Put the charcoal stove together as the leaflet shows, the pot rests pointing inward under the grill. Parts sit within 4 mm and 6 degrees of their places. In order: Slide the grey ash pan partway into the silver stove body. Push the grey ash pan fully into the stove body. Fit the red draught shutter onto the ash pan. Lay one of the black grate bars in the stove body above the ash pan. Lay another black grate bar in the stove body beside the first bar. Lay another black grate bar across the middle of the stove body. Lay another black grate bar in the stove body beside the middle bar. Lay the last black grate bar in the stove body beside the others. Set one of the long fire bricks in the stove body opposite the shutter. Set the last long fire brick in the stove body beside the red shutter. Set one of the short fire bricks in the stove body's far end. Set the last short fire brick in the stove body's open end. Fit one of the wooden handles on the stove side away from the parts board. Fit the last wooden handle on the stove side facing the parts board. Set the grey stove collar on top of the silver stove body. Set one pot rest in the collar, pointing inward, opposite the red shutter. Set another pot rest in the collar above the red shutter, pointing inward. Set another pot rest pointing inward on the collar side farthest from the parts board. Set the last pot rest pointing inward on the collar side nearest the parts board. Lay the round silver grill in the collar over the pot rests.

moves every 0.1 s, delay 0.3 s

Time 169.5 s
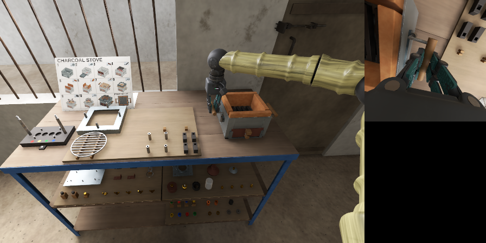C540 R534626429502600499400502493016e623555351 E491539

R500505499
R499505500e501507501
R499505500e501507501
R500505500e501504500
hold
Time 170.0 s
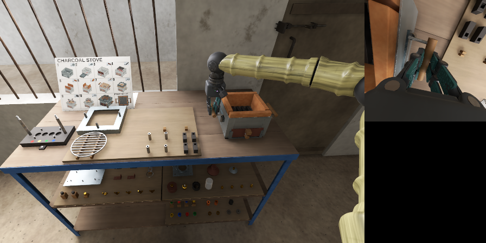C540 R534629429502600500400502493016e623557351 E491539

hold
hold
hold
R499500499500500500514
hold
hold
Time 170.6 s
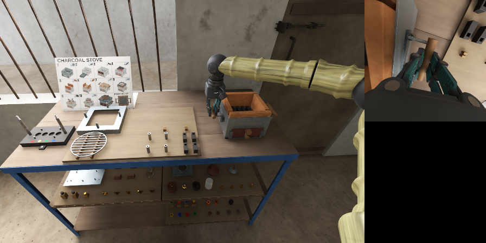C540 R534631429502600500400502493016e623558351 E491539

R500500500
hold
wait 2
R499494500
R498487500
R496477499
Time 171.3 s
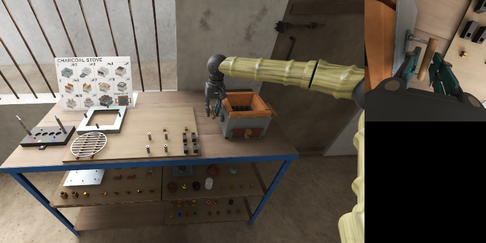C540 R534631429502600499400502493030e623558351 E491539

R494469499
R487470500500501500500
R478477501500503500500e484490508
R467488503500510500500e477494513
R461496503500519500500e471494516
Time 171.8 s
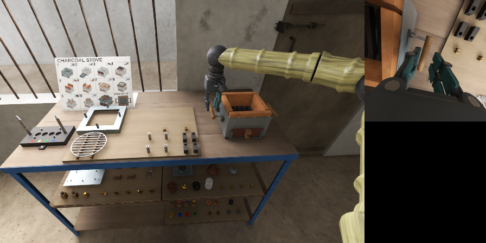C540 R531619429501600500400501494030e621551351 E491539

R460501503500525500500e470496516
R463502503500529500500e472497514
R465502502500530501500
R466502502500531501500
R466502502501531500500e473495510
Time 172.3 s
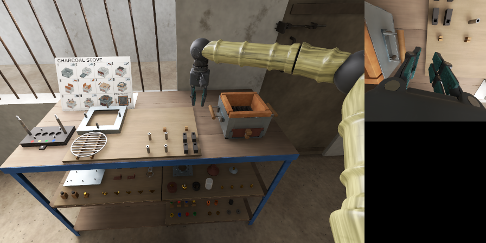C540 R512617431502600499404502529030e607549359 E491539

R466502503501531500500
R465502503500531501500
R466502503500531501500e471495509
R466502502501530500500e471496508
R466502502501530500500e470498508
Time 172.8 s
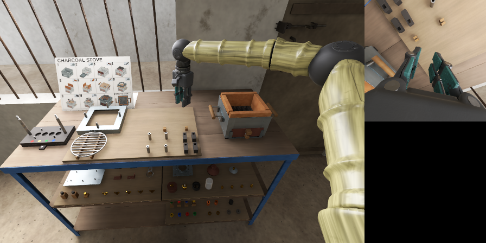C540 R494618432501600499436501577030e592545364 E491539

R465502502500531501500
R466502503500531501500
R466502503500531500500
R466501502500531500500e467498505
R466502502501531500500e468499504
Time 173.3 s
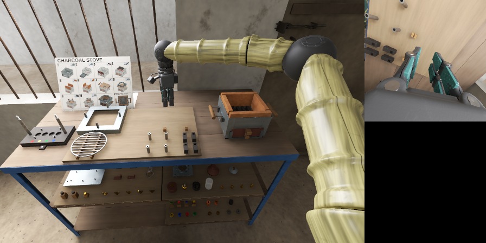C540 R476619434500600499488501599030e575543368 E491539

R466503502501530500500e467499503
R466502503500530500500e465498502
R466501503500531500500e465499501
R466502503500531500500e465500500
R466503502501531500500e464500499
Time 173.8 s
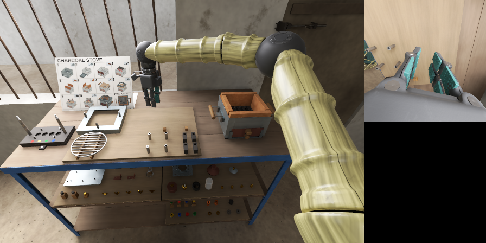C540 R460620435501600500538500592030e560542370 E491539

R466502502501531500500e463501499
R466501502500531500500
R467502503500530500500
R466503503500530500500
R461503503500529500500e458510494
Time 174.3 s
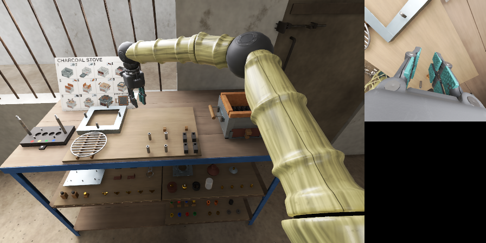C540 R440621437501600499586499552030e536543370 E491539

R457504503500526500500e452516493
R460511503500517500500e455519492
R470518502e466521495
R483519501501501500500
R493515501
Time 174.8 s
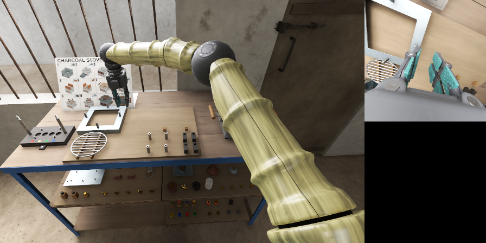C540 R419624439501600498600499507030e512549366 E491539

R499509500
hold
hold
R500499500
hold
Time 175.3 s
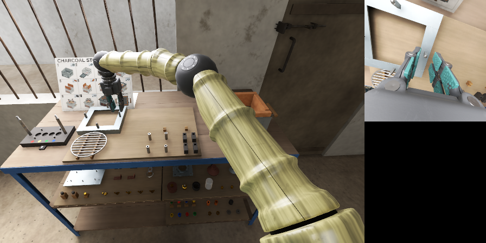C540 R414631439501600499600499506030e507555366 E491539

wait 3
R500506500500500500518
R500513500
R500522500501499501500
R500526500
R500528500e500516503
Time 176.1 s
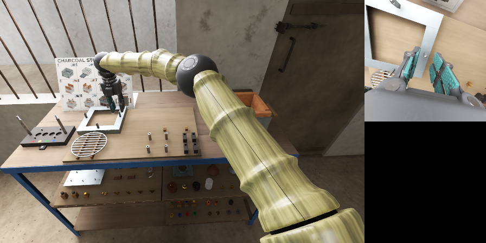C540 R414633439501600499600499506042e507555366 E491539

R499525499e499517503
R499519499
R500512500
R500505500
hold
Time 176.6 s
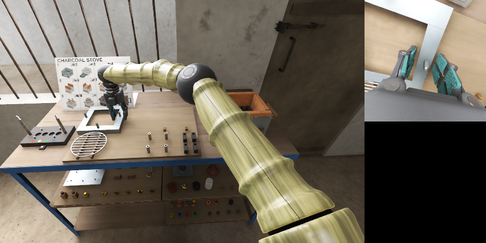C540 R414647439501600500600499507048e507563367 E491539

hold
hold
R501499500500500500460
R500500500500500500460
R500500500500500500460
R500500500500500500490
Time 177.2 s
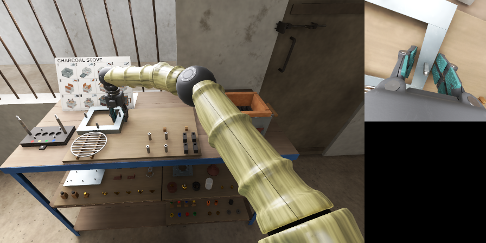C540 R414648439500600500600500507048e507563367 E491539

R500500500500500500490
R500500500500500500490
hold
R500500499500500501500
hold
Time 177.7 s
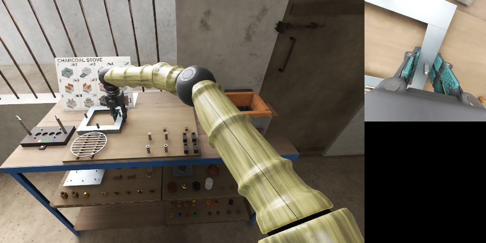C540 R414648439501600500600499506032e506563367 E491539

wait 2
R499492500
R500483500
R502471500
R506464500
R514467499e520479503
R524473499
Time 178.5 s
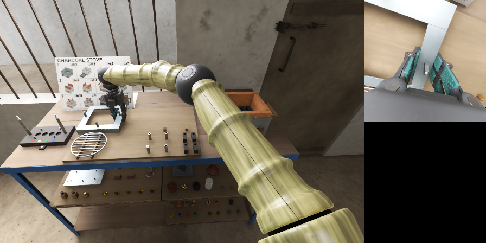C540 R415644439501600500600499507032e507559366 E491539

R539480499
R550484499e554476507
R560485498e563477506
R565485498e566478503
R568484498e567479499
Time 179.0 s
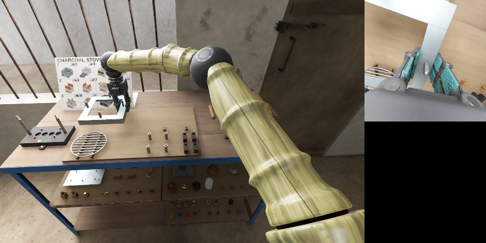C540 R428630439501600501600499507032e525546369 E491539

R568484497e565482496
R568484497e563482492
R567485498499500501500e560485490
R567485498e560489488
R568485498e559491485
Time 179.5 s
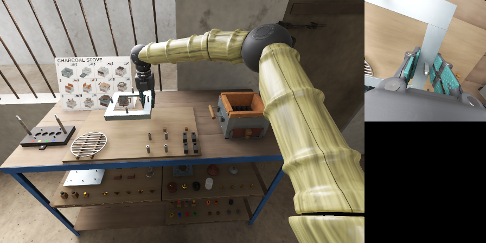C540 R462622437501600500600499507032e559535367 E491539

R568484498e557492483
R568485498e555494481
R568485498e553495479
R568486498e552498477
R568485498e550500476
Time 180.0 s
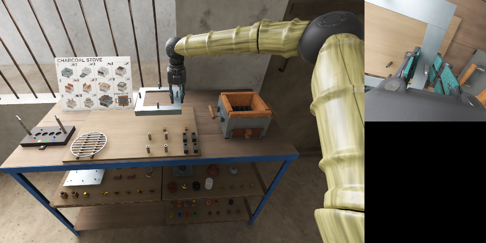C540 R498615436500600500600500507032e590530359 E491539

R568485498e548502475
R568487498e546503474
R568489498e544505474
R569491498e542507473
R569492498e540509473
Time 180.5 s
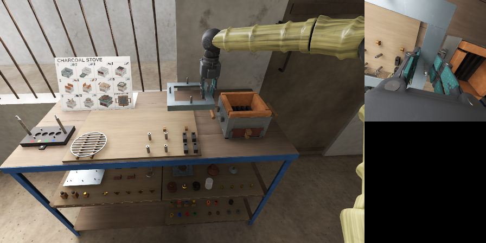C540 R530608435500600500600500507032e611529349 E491539

R569493498e537510473
R568494498e534511474
R563495498e530512476
R556498498e525512480
R541508498
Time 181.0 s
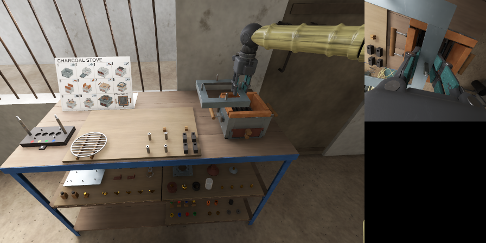C540 R570604434500600499600500507032e636534332 E491539

R525517499
R511517500
R503512500
R500506499
R499501499
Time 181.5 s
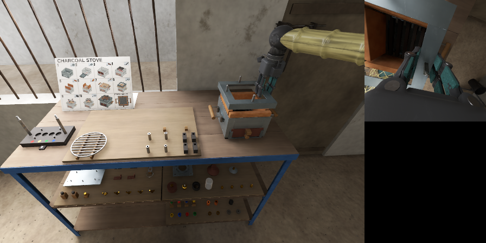C540 R593608433500600499600500507032e645540326 E491539

hold
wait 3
R498498499
hold
hold
hold
